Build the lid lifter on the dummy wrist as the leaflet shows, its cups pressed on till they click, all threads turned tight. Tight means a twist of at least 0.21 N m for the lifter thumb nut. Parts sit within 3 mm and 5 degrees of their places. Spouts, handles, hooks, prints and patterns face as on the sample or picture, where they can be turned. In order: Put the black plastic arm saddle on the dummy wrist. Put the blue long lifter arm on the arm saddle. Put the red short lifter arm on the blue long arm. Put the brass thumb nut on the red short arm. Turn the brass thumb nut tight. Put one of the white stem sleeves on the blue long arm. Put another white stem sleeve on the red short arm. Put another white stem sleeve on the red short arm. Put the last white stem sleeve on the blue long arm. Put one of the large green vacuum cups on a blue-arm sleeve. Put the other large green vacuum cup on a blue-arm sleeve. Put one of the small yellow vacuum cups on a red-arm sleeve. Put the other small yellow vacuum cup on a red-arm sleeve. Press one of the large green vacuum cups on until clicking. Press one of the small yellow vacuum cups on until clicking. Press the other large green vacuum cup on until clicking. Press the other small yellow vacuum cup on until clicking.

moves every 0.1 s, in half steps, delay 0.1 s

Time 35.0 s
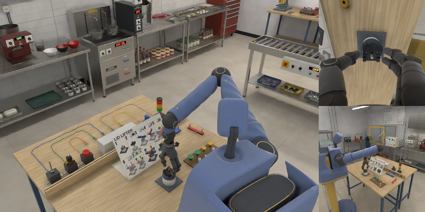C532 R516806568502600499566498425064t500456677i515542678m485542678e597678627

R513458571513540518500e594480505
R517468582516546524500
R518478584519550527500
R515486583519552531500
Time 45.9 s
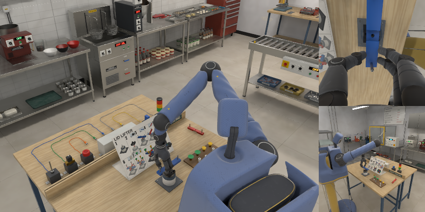C532 R506801556507600500570495428028t500474676i515525678m485525678e575668618

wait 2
R500498500500500498500
R500500502
R500504500500502498500
R500506498
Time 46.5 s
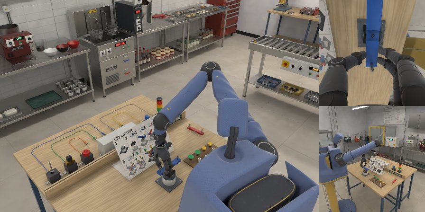C532 R506802557508600499569494428028t500474676i515525678m485525678e575668618

R500506498500500498500i500480492
R500506498
R499508496
R499508496
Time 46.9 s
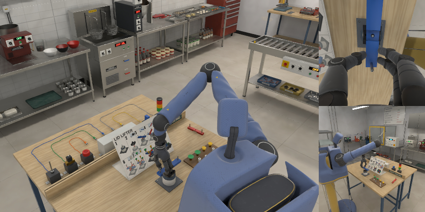C532 R506804557508600499569493428028t500474676i515525678m485525678e574670619

R500508498
R500506498
R500506498
R500508498
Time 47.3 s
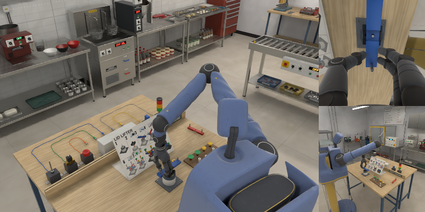C532 R506806557508600499569493428028t500474676i515525678m485525678e574672619

R500508498
R499508496
R499508496
R499508496
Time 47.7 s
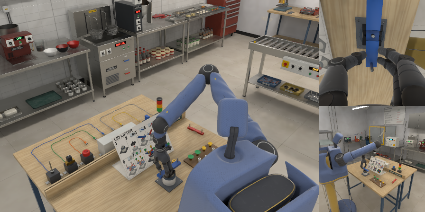C532 R506809557508600499569493428028t500474676i515525678m485525678e573674619

R499508496
Re498502500
R498500498
hold
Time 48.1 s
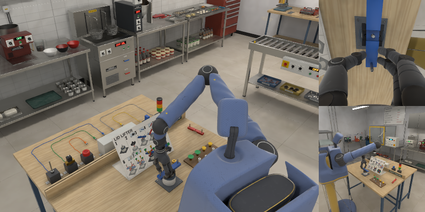C532 R506811557508600499569493428028t500474676i515525678m485525678e572674619

hold
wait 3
R499498496
hold
hold
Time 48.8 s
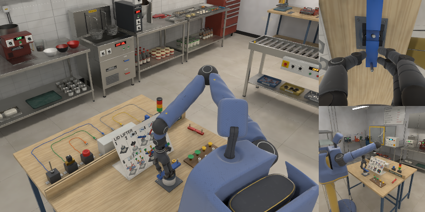C532 R506811557508600499569493428028t500474676i515525678m485525678e572675619

R500498498
hold
R500500498500500500500t500517494i500485494m500486496
R499498496t500506499i500495499m500495499
Rt500499500i500501500m500501500
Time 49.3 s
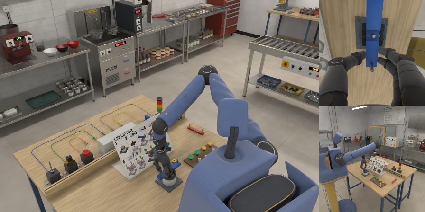C532 R506811557508600499569493428028t500474676i515525678m485525678e572675619

R500496498t500498500i500502500m500502500
R500492498t500497500i500503500m500503500
R500478498t500496500i500504500m500504500
R500464502500502502500t500492500i500508500m500507500
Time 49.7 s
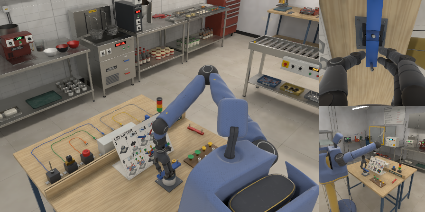C532 R506809557508600499569493428035t500470677i515528678m485528678e573673619

R505454517503506504500t500494500
R510456539505508505500i500504500e558470509
R517462570508514513500e588476516
R523474594513518520500e616490526
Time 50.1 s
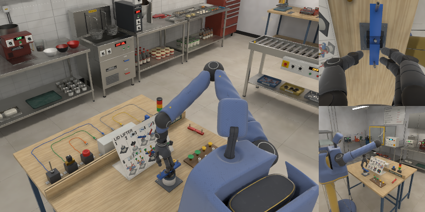C532 R508800566503600502565500424047t500465677i515534678m485534678e585667621

R527484607519522529500e630504528
R528492609521524533500e630516526
R528498611524528535500e627526524
R526502611526530534500e615536520
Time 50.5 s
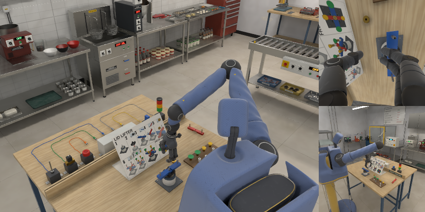C532 R513799590482597517548523415047t500464677i515534678m485534678e612669626

R526506611523532531500e606544517
R524508614518532525500e595546513
R525512618511534518500e587546510
R525512620504536514500e578542506
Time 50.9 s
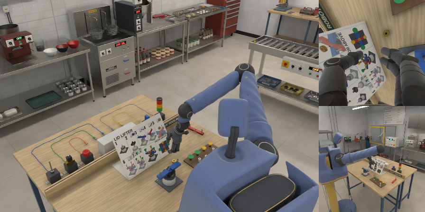C532 R519801615471590534521540411047t500464677i515534678m485534678e631678628

R527512617500536512500e571540503
R529512617500536510500e563536502
R533512618500536510500e559534501
R537514616498536511500e557536499
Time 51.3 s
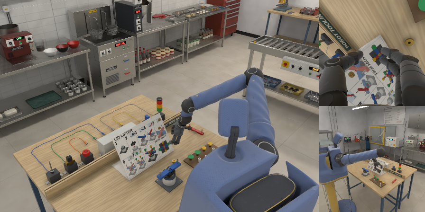C532 R525804641474588540494540408047t500464677i515534678m485534678e644684628

R540512613496536511500e554534497
R546510612493536507500e544528497
R552510609486534502500e530520497
R558510608477534498500e516516499
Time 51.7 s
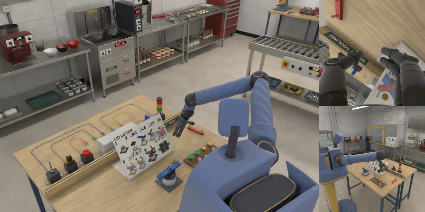C532 R535807665480590540469533411047t500464677i515534678m485534678e653689628

R559510604468532493500e499516504
R561510602464530490500e479512507
R558514598462526490500e458514513
R558516596464524490500e440520518
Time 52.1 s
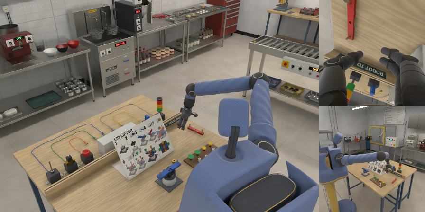C532 R549810687492598518451512414047t500464677i515534678m485534678e650691629

R555518588468522491500e432526519
R547522576477518494500e432528517
R538526559485514494500
R532526548491510495500
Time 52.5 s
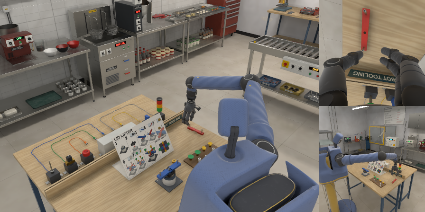C532 R559816704498600499440498420047t500464677i515534678m485534678e638696632

R519526527498506498500
R510522513502504500500
R505512503
hold
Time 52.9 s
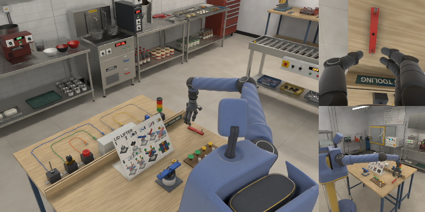C532 R563821709498600497437497422047t500464677i515534678m485534678e635700633

hold
hold
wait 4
R499494496
hold
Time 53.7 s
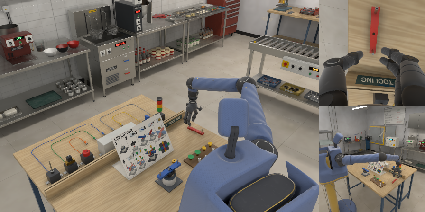C532 R562821709498600498437497422047t500464677i515534678m485534678e635700633

hold
hold
R499506494t500505500i500494500m500495500
R497516492500502500500
R495526493t500505500m500495500
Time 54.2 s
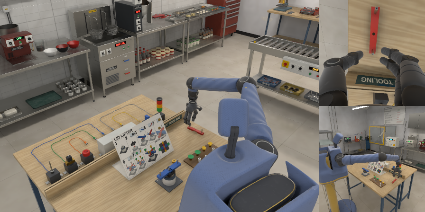C532 R562822708498600498437497422043t500467677i515532678m485532678e635701633

R495532495t500505500i500494500m500495500
R497536494t500505500i500494500m500495500
R499534496t500505500m500495500
R499526496t500505500i500494500m500495500
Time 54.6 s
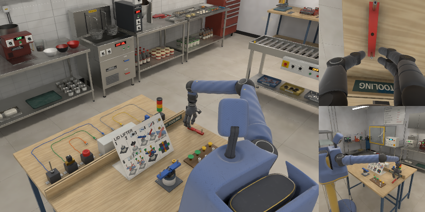C532 R561829708498600498436497423030t500473677i515525678m485526678e634705634

R501518496t500505500i500494500m500495500
R499510496t500505500i500494500m500495500
R500504498t500499500i500494500m500495500
Rt500499500i500499499m500495500
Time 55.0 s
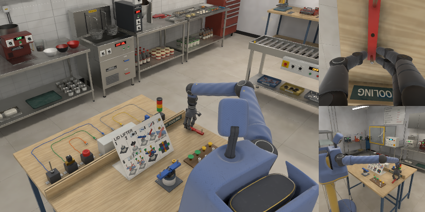C532 R561834708498600498437497423021t500477677i515520679m485521678e634707634

Rt500509497i500493497m500494498
Rt500520493i500487495m500490496
Rt500527488i500482492m500485493
Rt500525489m500484493
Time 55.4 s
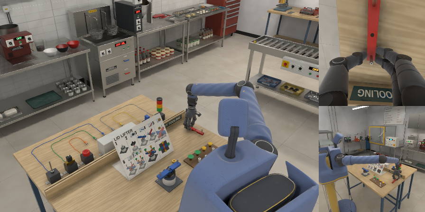C532 R562834708498600498436497423019t500478677i515519678m485519678e634707634

R499496496i500481492m500483493
R499492496
R499478496i500481493e488490500
R499462494e492482499
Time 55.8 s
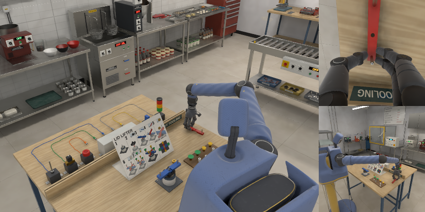C532 R562834708498600498437497423018t500479676i515519678m485519678e634706634

R495448481502500500500
R492442461506500499500
R485440433515502504500e571482487
R480444410523502506500e594488481
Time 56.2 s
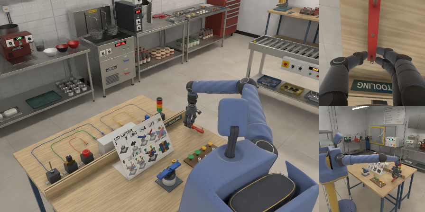C532 R560824702498600502436500423018t500479676i515519678m485519678e644700632

R478450398530502509500e597488476
R473456395534502513500
R473462393537502514500
R472464387535502515500
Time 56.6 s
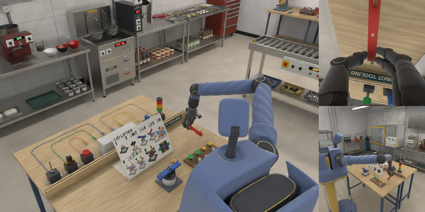C532 R555814682490596526434513426018t500479676i515519678m485519678e663697626

R469462381529502516500e542496485
R468462376521500515500e519490491
R468464376508500511500
R468466377497500509500
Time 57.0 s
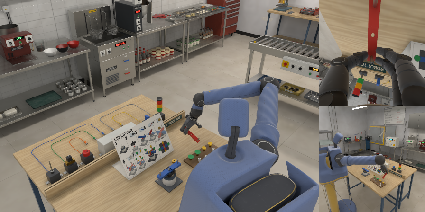C532 R547805654480587544431520430018t500479676i515519678m485519678e666695625

R467466380493502505500
R465468380491502506500e457468507
R459466381491500506500
R455466382491500506500
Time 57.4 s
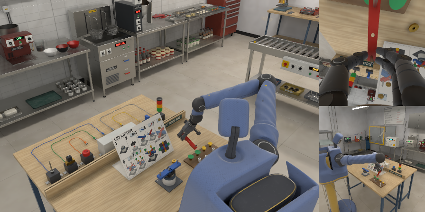C532 R541800632476588541430514430018t500479676i515519678m485519678e657688626

R449466385484500501500e429464509
R442466392475500496500e420458505
R433466395468500489500e407456503
R427470398463500484500e401464502
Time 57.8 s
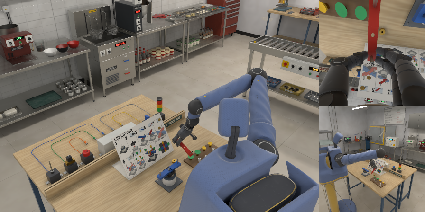C532 R530793608476592530430505429018t500479676i515519678m485519678e639679628

R425476401462502478500e387468500
R426484403464502475500e380480499
R429498408468500477500e377480491
R438514419474500480500e389490489
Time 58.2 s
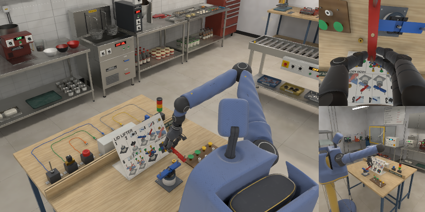C532 R516790587490599507429498430018t500479676i515519678m485519678e612672627

R453530437484500486500e412512496
R469542456491502491500e438532504
R484540476e467534507
R492534489496500499500e485530508
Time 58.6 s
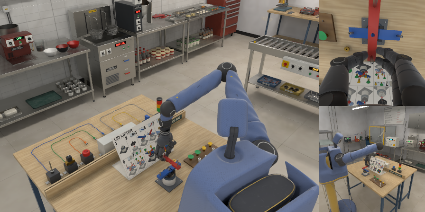C532 R507797576500600497428498431018t500479676i515519678m485519678e597675626

R497518494
R499506496
hold
hold
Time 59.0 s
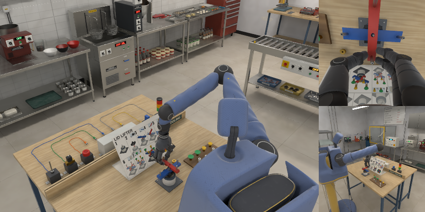C532 R507801575500600496428497430018t500479676i515519678m485519678e596678627

hold
hold
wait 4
R498498498498500500500
R496502499
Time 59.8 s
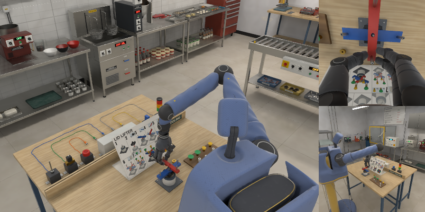C532 R507801575499600495428496430018t500479676i515519678m485519678e597678627

R496504499498502502500
R495506497
R497506496
R499508496
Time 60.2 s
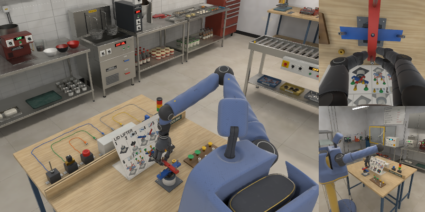C532 R506803575498600495428495431018t500479676i515519678m485519678e597680628

R500508498
R500508498
R500506498
R499508496
